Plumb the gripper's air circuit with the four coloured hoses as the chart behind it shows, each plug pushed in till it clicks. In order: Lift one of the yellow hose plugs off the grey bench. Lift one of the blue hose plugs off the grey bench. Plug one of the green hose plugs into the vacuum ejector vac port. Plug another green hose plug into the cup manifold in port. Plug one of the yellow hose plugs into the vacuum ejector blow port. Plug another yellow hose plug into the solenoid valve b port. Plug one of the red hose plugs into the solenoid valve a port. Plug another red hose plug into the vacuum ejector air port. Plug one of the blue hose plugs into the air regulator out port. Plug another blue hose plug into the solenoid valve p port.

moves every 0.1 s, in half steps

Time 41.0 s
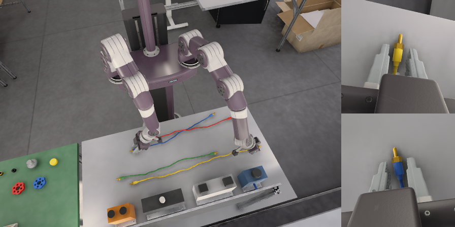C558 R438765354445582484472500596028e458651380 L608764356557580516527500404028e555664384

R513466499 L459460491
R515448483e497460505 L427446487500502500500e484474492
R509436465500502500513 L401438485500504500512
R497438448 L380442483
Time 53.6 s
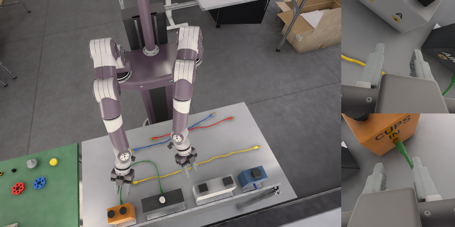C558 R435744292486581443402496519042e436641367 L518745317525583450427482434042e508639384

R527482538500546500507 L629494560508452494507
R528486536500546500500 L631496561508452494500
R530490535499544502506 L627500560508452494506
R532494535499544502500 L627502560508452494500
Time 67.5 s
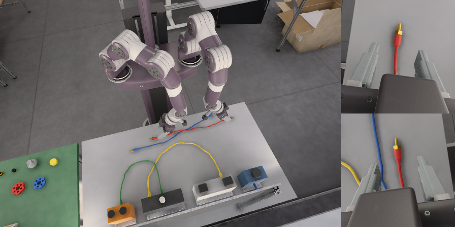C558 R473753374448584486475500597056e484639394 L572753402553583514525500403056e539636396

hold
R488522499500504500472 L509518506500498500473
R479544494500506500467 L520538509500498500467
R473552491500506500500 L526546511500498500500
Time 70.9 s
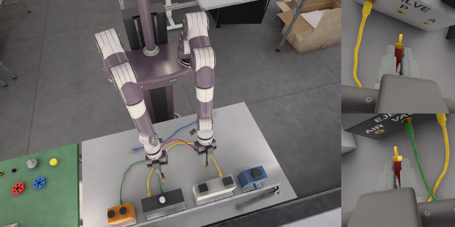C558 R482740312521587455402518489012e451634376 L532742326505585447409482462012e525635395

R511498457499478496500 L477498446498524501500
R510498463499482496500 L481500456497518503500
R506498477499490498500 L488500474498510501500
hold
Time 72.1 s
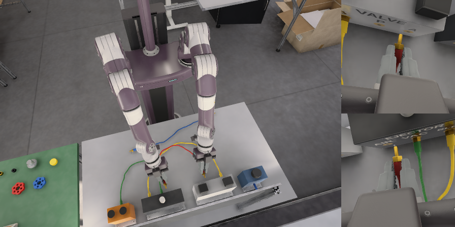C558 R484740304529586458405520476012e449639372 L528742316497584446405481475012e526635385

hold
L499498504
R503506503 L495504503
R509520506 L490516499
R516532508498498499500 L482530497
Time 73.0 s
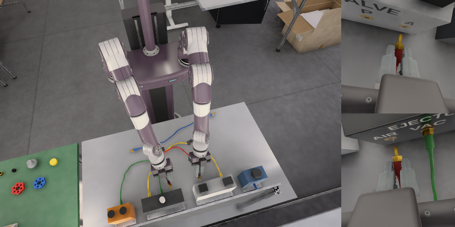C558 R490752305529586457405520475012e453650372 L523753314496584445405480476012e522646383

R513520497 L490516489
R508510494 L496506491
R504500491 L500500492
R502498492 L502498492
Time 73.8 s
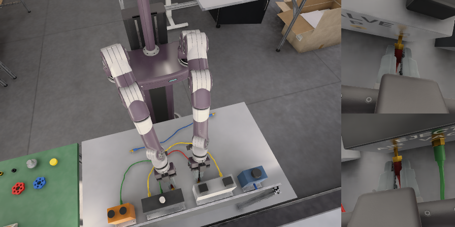C558 R493755301529585456405520475012e455654368 L523755309496583445405480476012e522650380

L502498492498500499500
hold
R500498494498502499500
hold
R499498496
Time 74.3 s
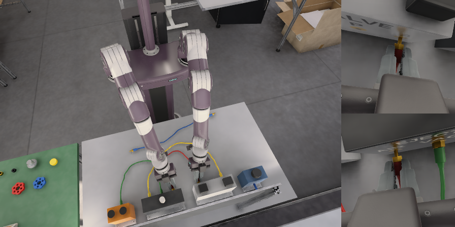C558 R493755301529585456405520475012e455654368 L523755309496583445405480476012e522650379

hold
hold
R502498484496500499500 L505496483496498499500
R505498472 L507496473
R506496470496502499500 L508496471496500499500
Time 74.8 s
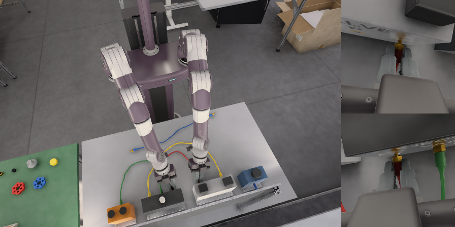C558 R493755299530585457405520474012e455655367 L523756308497583445405480476012e522651379

R506494469 L509494467494500498500
R506494469 L509494467
R505496474494502498500
hold
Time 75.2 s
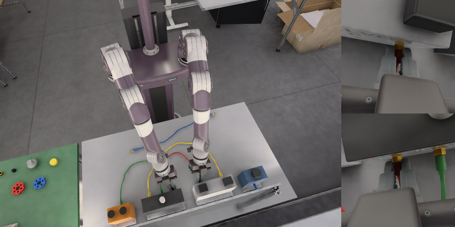C558 R494755298530585457405520475012e456655365 L523755306497583445405480476012e523651377

hold
R501496490498502499500 L503498490498500499500
R498498501500502500500 L498498501500500500500
R497498505 L497500505
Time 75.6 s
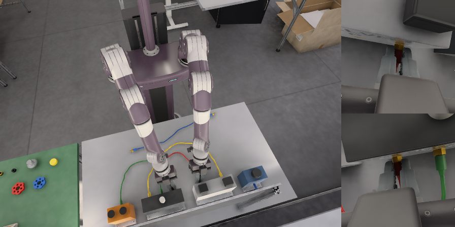C558 R494755298530585457405520475012e456654366 L523755306497583445405480476012e523650378

R496500507 L496500507500498500500
hold
R496498507
L498500508
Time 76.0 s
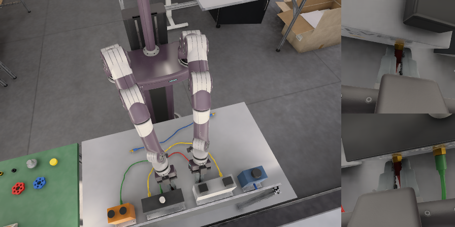C558 R494755298530585456405520475012e455655367 L523755306497583445405480475012e522650379

hold
hold
R497498505502500501516 L498500506502500501516
R498498501 L499500502
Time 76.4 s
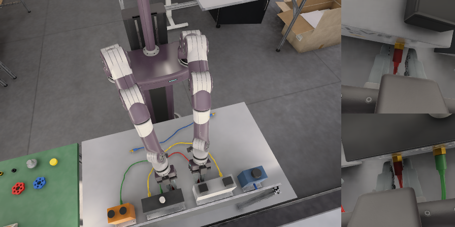C558 R494755299529585457405520475028e455654367 L523756307497584445405480475028e522650379

hold
hold
hold
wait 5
R499498504 L497496503
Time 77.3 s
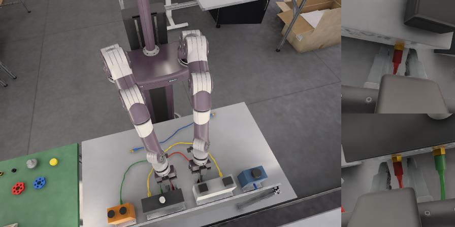C558 R494755298529585457405520476028e456654366 L523756306497584445405480475028e523650378

hold
hold
L499498504
hold
R498496506 L500494508
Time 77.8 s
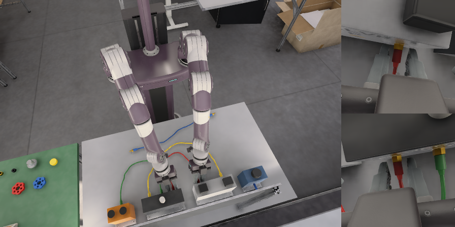C558 R494755299529585457405520476028e456654366 L523755307497584445405480475028e522650378

R490482516499502502500 L502480525499498502500
R480468528499506502500 L504464547501492504500
R466462543499524504500 L509460575507474514500
R452462556500540506504 L514464599510456525504
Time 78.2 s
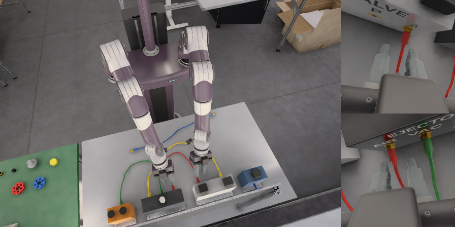C558 R488749305522586453403518487028e455646370 L525748318498585447411474462028e523641383

R444468564502548507500 L517472608512446526500
R439478567502550509509e517446521 L519482610513442522511e501456550
R439486569501550511500 L521490611514440518500
R436490572501550511508 L520492613515440514519
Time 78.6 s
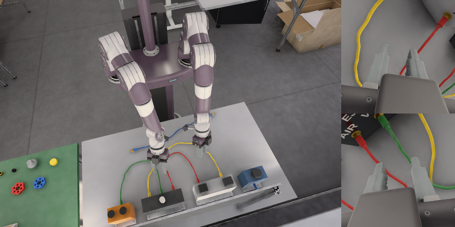C558 R476744319500587450404513523047e458634375 L530745342505589455440467427045e524630394

R436492570502550509500 L523494611516440510500
R436496570504552509507 L524498614517438505507
R438498571504552509500 L526502616519436499500
R440502571501550511503 L526504614520438495503
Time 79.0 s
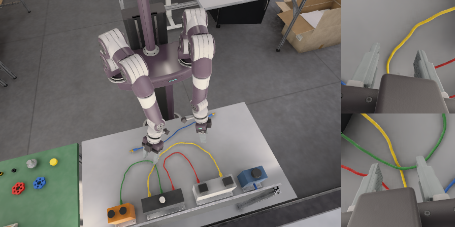C558 R464744333478587456418508557057e461629379 L536744366520594472481476405057e523623397

R440504571501548511500 L526508616521438491500
R443508570502548509500 L524510616522440487500
R445512570502548509500 L524512616523442481500
R447516569502546509500 L523516611524444479500
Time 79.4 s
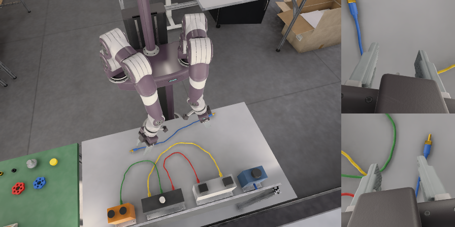C558 R452746348459586468442503582057e464629380 L542746390536593499521490403057e521623392

R451524560502544509500 L521522603524448479500
R460530552502540507500 L519526587524454479500
R474528535501530504500 L511528561519466484500
R487522519501518504500 L505526536511478488500
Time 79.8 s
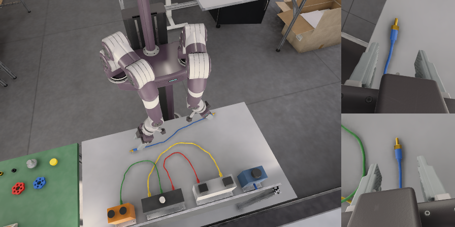C558 R445752357449584481465501594057e466635379 L545752405544586524549499413057e519633384

R496512509499508502500 L502514517506490493500
R499504504500504500500
hold
R498498501
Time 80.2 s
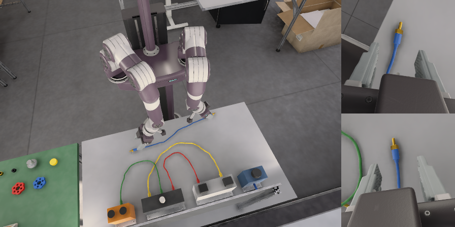C558 R445754357448584482468500595057e467637378 L546753406546585527551500414057e519636382

hold
hold
L500500500
R500498500
hold
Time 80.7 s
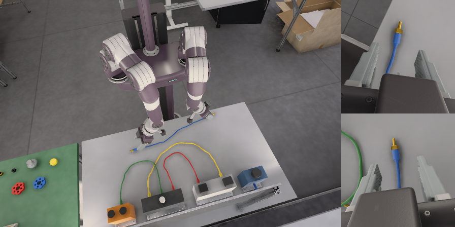C558 R445753357448584482468500595057e466637378 L546753406545585527551500414057e519636382

hold
hold
R493514496500500500481 L506512508500502500481
R486528492500500500467 L513526514500504500467
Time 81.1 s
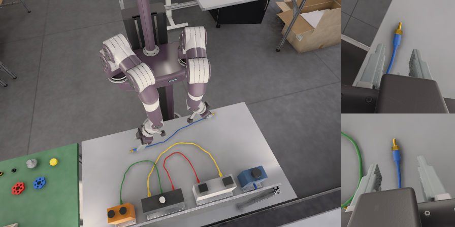C558 R444756356448584482468500595042e466638377 L547755407546585527550500414025e520637382

R480538489500502500500 L518534517500504500500
R478540490 L520536518500506500500
R479536493 L519532513
R483528495 L515526512
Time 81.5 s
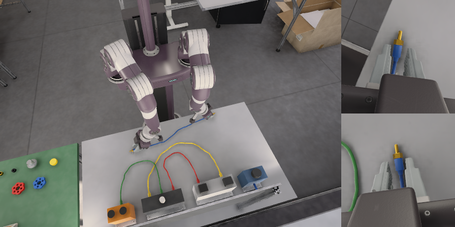C558 R439764354448584483469499595024e464646373 L551763409546585525548500412024e524646382

R488518499 L510518509
R492510498 L505510505
R496506501 L501504502
hold
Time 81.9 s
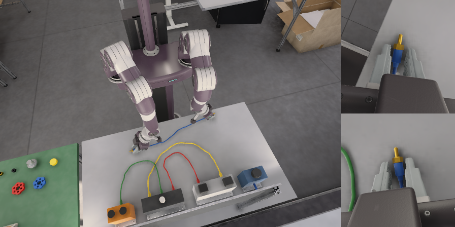C558 R438767353448584483469500595024e462650372 L552765410546585525547500412024e527649382

R499498502498502499500
L499498502
hold
R499498502500500500476 L499498502500500500476
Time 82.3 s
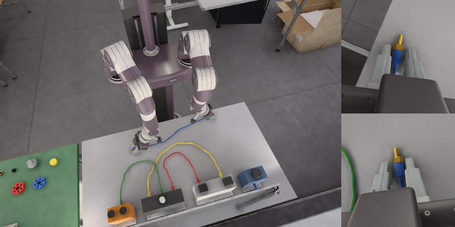C558 R438766353448584483470500595024e463649372 L552765410546585525547500412024e527649382

hold
hold
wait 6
L499498504
hold
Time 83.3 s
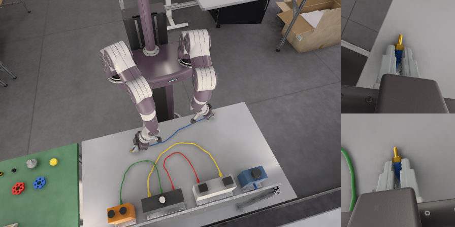C558 R438766353448584483469500595012e463649372 L552765411546585525547500412012e527649382

hold
hold
R506478502501494498500 L500478500500506500500
R518456501499488498500 L505454495500514500500
R548440498499474496500 L516438486501532498500
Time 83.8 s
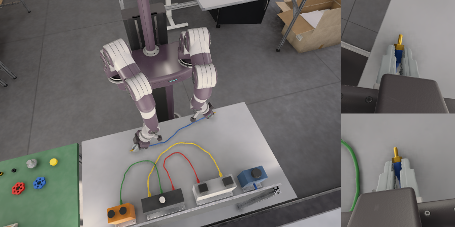C558 R440762353450584480465501594012e463645374 L553761410547585523543500410012e527644384

R574434492498460493500 L528430470502548499500
R589436484496454493500e517442552 L534432455502556499500
R597444476496452493500 L537438444502558499500
R599452470498452491500 L540448432502560499500
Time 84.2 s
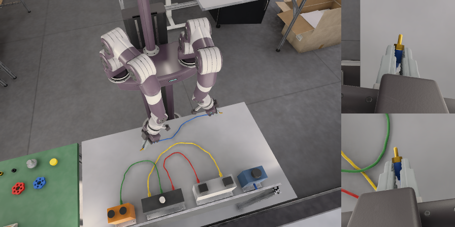C558 R459748350463585463437506577012e468632384 L559747401553585504505502400012e530629389

R600460466498452491500 L541458424502560501500
R601470460496450491500 L540466417502558501500
R602478458496450491500 L541474415500558500500
R605484455496450491500 L541482407500558500500
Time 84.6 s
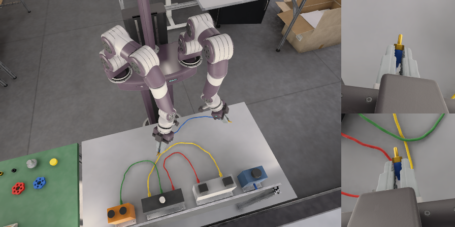C558 R481742342484586452414511549012e471628388 L568740383549585483461504408012e539621394

R605492453496452491500 L542490403500558500500
R609498448497452489500 L541496397502560501500
R609502446497450489500 L542500393502558501500
R610504444497450489500 L541502389499558502500
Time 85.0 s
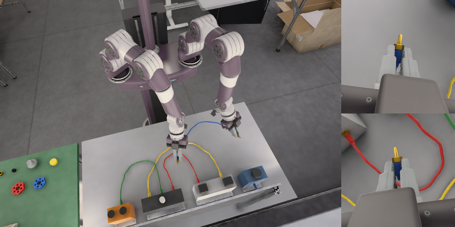C558 R504741330507585448403518515012e474632385 L577739360537586465426505433012e547623395

R603504444497452489500 L541502391499556502500
R590502449496458491500 L535502406500548500500
R575500458498466493500 L529500421500540500500
R556498467498474493500 L524498438500530500500
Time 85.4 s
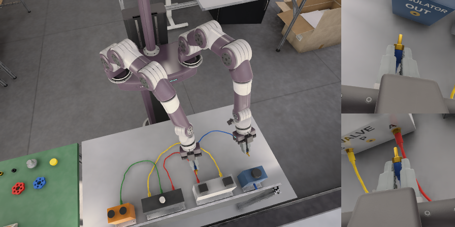C558 R524742320527583451404522485012e477639378 L585740339522587455407505464012e555629393

R540498475498480493500 L518498455500522500500
R522496485499488496500 L508498475498512499500
R508496494 L502498492498504499500
L498496499
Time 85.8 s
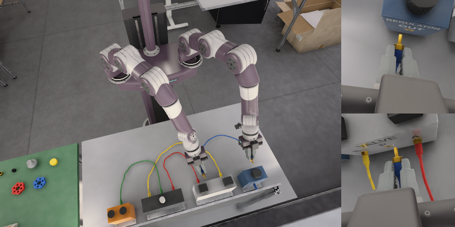C558 R531742316534582454406525475012e478641375 L588740332516587453403505475012e558631390

hold
hold
hold
R495500503 L496498501
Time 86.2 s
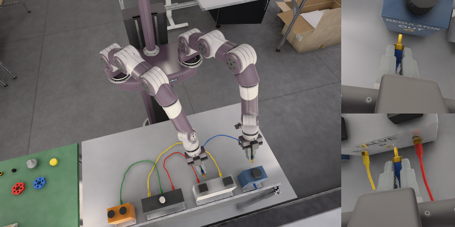C558 R530742316534582454406525476012e478642375 L588740332516587453403505475012e558631390

L493498502
R495498503
hold
R495498503
hold
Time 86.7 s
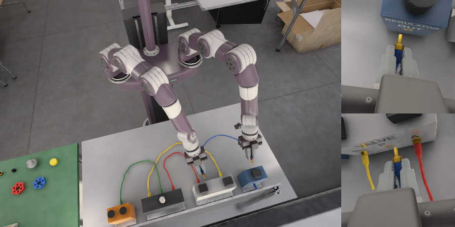C558 R530742316534582454406525475012e478642375 L587740332516587453403504475012e558631390

R497502503 L496502501
R504514507 L492514500
R514526510 L488530499
R520534509 L486540496
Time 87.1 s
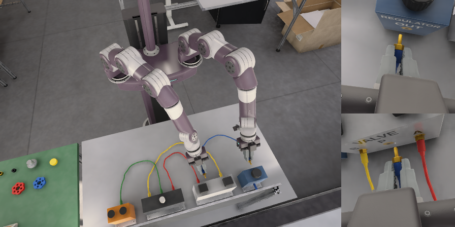C558 R533746317533582454406525476012e480645376 L586745331516587453403505475012e558634389

R523538508 L486546496
R523536506 L487542493499500498500
R520530503 L488534491
R513520497 L492522492
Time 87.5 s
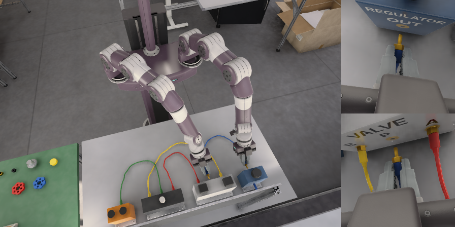C558 R538754318533582454406525476012e483653375 L584754329517586452403505475012e557643387

R508510492 L496510491
R504502491 L498502491
R500498492498500499500 L501498490
R498496491 L501496490
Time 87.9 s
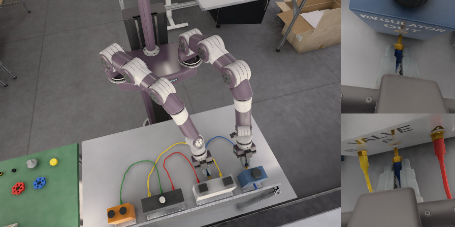C558 R539755315534582453406525475012e484656375 L585756327517586452403505475012e557646385

R499498489 L501496490498500499500
R501498488 L501496488
R501498490498500499500 L501498488498500499500
R500498494
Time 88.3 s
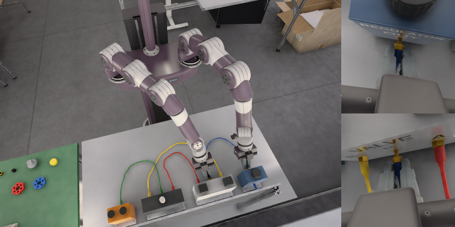C558 R539755313534581453406524475012e484658374 L585755325517586452403505474012e557647384

hold
hold
R502498484 L500496484496502499500
R505498474496500499500 L505496472
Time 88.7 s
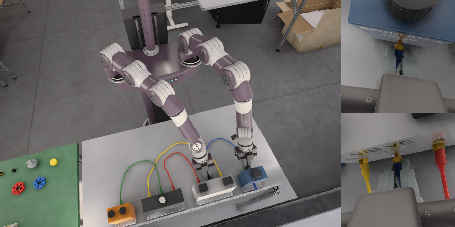C558 R540755312534581453406524475012e483660374 L586755324517586452403505475012e557648384

R505498472 L506496470496500499500
R508496471497500497500 L506494469494500498500
R508496471 L506494469
hold
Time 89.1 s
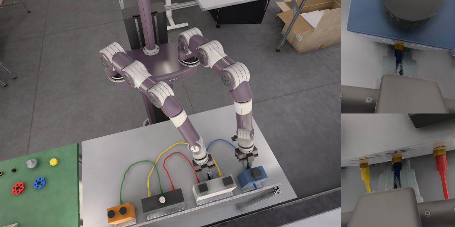C558 R540755310534581453406524474012e483662373 L586755322517586452404505474012e557649383

hold
R502498492498502499500 L501496490496502499500
R499498504502502501500 L495498503498502499500
R496500507 L494498507500500500500
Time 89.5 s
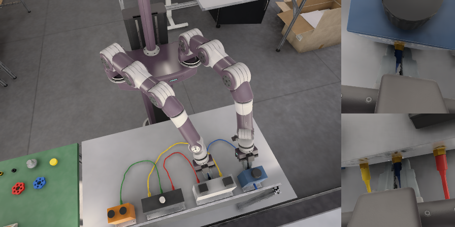C558 R540755311533582453406524476012e483661373 L586755322517586452403505475012e557648383

R496500509 L494498507
L494498507
hold
hold
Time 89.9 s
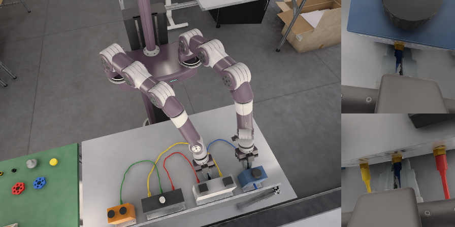C558 R540755311534582453406524476012e483660373 L586755322517586452403505475012e557648383

R497500505500500500516 L493498504500500500516
R497500503 L496498501
hold
hold
